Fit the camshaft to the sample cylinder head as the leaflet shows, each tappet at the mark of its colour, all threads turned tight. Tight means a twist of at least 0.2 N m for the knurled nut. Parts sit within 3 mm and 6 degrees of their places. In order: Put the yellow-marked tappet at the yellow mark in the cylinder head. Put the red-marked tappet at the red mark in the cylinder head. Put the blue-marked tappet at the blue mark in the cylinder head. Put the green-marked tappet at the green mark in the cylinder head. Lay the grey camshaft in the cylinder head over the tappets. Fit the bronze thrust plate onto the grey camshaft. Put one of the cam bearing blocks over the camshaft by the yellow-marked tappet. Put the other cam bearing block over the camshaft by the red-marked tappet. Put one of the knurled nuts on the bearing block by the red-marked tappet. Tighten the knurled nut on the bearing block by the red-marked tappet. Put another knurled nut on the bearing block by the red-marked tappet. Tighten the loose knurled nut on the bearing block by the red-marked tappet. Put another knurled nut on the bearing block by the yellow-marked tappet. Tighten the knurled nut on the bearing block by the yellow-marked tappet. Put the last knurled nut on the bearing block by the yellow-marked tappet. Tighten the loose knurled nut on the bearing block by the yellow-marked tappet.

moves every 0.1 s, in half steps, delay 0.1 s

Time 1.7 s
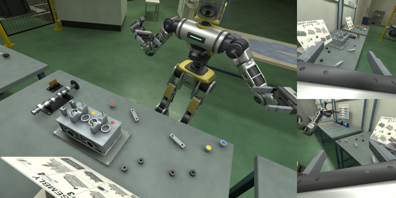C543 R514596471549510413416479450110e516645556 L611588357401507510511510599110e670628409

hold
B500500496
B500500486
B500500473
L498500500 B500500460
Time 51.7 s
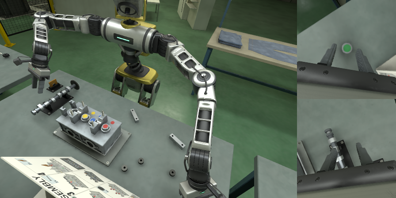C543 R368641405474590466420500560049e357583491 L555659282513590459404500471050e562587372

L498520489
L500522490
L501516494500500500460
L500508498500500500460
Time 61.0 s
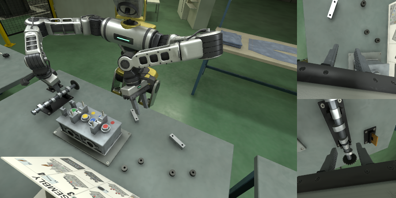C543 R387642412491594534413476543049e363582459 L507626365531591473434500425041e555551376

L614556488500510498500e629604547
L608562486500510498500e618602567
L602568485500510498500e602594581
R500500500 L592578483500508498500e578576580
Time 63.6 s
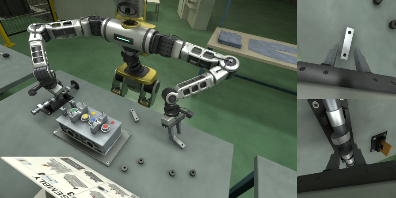C543 R386659416491594534413475543031e363589461 L547659359527591469424500434041e595585401

R509402490498514500500
R523384481500526500500e505452487 Le498500500
R538388468502534500500e513440470
R551402459502540500500e522434460
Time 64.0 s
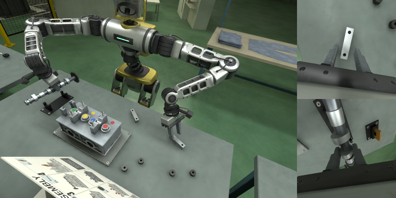C543 R389639413497594535421476556031e362583461 L547659359527591469424500434041e595585401

R561416451501546502500e530440452
R567424444500548502500e535452449
R572434439500550500500e539464446
R577442436502554500500e541476448
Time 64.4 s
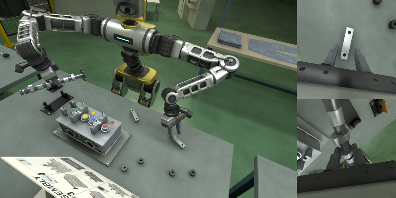C543 R403622402509593534446476581031e368571451 L547659359527591469424500434041e595584401

R580450432502554500500e546482445
R580458430502554500500e549480448
R580464430502554500500e553482451
R582470429500554500500e557482450
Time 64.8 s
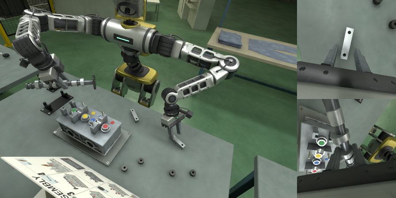C543 R421613387523593529485474595031e379566439 L547659359527591469424500434041e595584401

R583478427500552500500
R581488427502548500500
R581502427502544500500
R576518431500540500500
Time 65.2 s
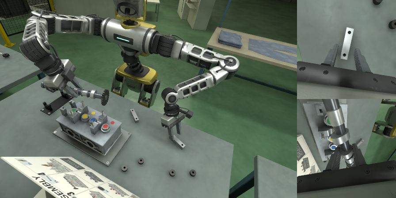C543 R439611371532593519523473593031e392564428 L547659359527591469424500434041e595585401

R560546446500532500500
R537570466500522500500
R514570483500512500500
R501552496
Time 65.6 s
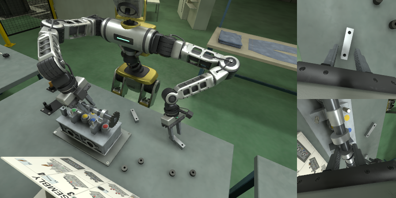C543 R451624361535593512543472586031e404569421 L547660358527591469424500434041e595585401

R498524501
R498504501
hold
hold
hold
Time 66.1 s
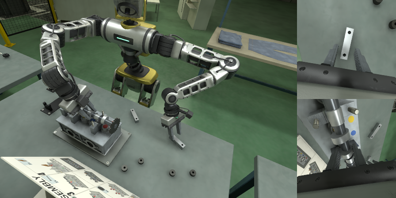C543 R451630360535593512544473586031e404574420 L547659358527591469424500434041e595585401

hold
R500490502
hold
hold
R500492502
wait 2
R500494500
R500498500
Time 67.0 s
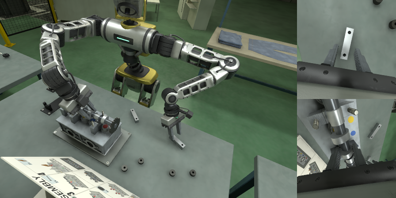C543 R451630360535593512544473586031e403573420 L547659358527591469424500434041e595585401

R502502500
R500502500
R500502500
R500502502
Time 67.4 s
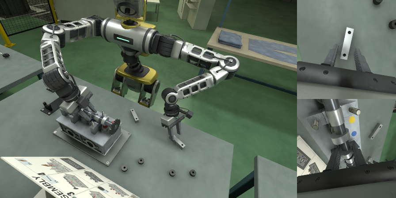C543 R451631360535593512544473586031e404574420 L547659358527591469424500434041e595585401

R500502502
R500502502
R500502500
R500502500
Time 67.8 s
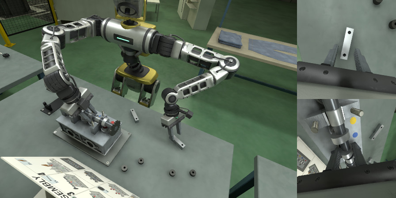C543 R451634360535593512544473586031e403576420 L547659358527591469424500434041e595585401

R500502502
R500502502
hold
hold
hold
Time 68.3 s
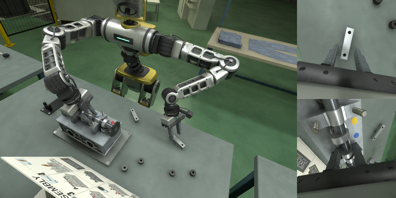C543 R451635360535593512544473586031e404576420 L547659359527591469424500434041e595584401

R498492500
hold
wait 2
R500500500498500500510
hold
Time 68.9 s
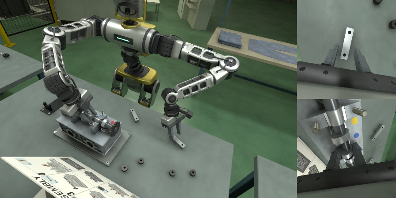C543 R451635360535593512544472586031e404576420 L547659359527591469424500435041e595585401

R500502502
hold
R498490501
R492460500
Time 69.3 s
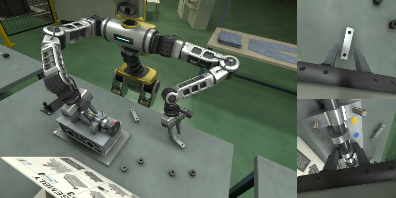C543 R451634360535593511543473586041e404576420 L547659359527591469424500434041e595584401

R477432509498496501500
R456424531491486504500
R434436552482476508497
R422464568472470514500
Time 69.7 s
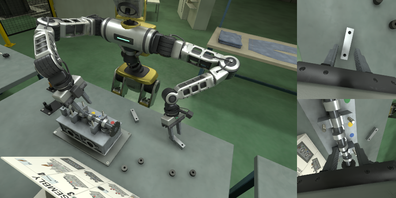C543 R444620364532594509538479590038e398569423 L547660359527591469424500434041e595585401

R418486577467466519500
R415500583463462528500
R410508586459458536496
R410512588460456540500
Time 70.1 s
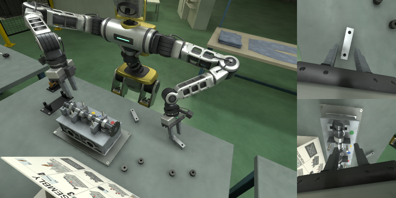C543 R425618381515598488512510599034e377561443 L547659359527591469424500435041e595585401

R412516588465454543500
R413520589473454543500
R415524591484454541496
R416528593498454536500e472536627
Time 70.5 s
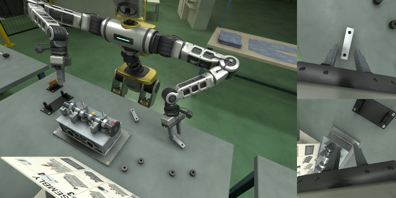C543 R405621401493593464471533590030e362562471 L547659359527591469424500435041e595585401

R418532594510454529500e487542624
R422538595517452523500
R422544595523454518500
R422548595522456511500
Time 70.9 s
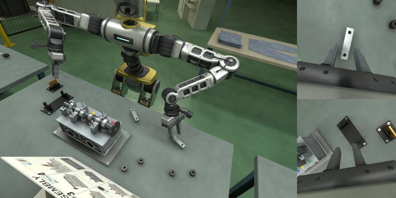C543 R387629421487593466436518574030e359572499 L547659359527591469424500434041e595585401

R425554591521460509500
R427562585516464510500
R434568573510468511500
R451570550504476509500
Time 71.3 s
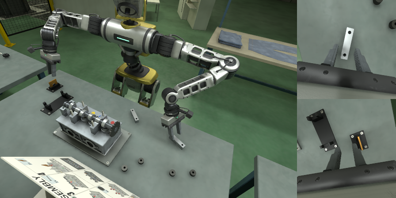C543 R371641440488596474416504554030e366587524 L547659359527591469424500434041e595585401

R469564526501486506500
R486536509501494504500
R495510503
R500500500
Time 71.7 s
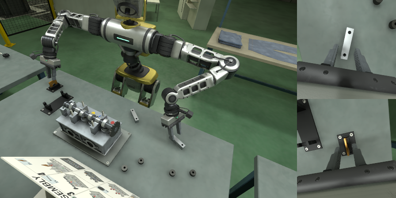C543 R365652445487596474411500545030e371590531 L547659359527591469424500434041e595585401

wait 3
R500500498
R501500496
hold
hold
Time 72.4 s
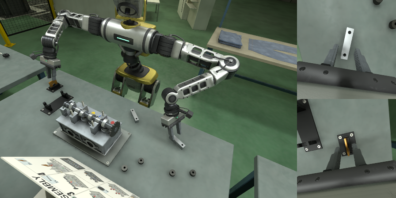C543 R365652445487596474411500545030e371590531 L547659359527591469424500434041e595585401

R498502500
R499514498
R499528498500498500500
R499528498
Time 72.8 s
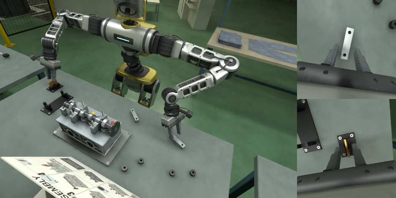C543 R365654445487596474411500545030e370589530 L547659359527591469424500434041e595585401

R499520498500500500470
R500510500
hold
hold
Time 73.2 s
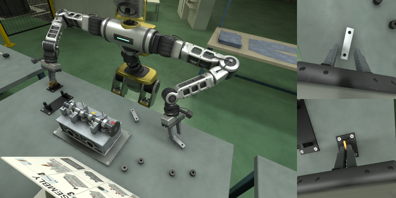C543 R364658444487596474411500545004e369588529 L547659359527591469424500434041e595585401

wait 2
R500472500
R501442496
R513420480
R527412463
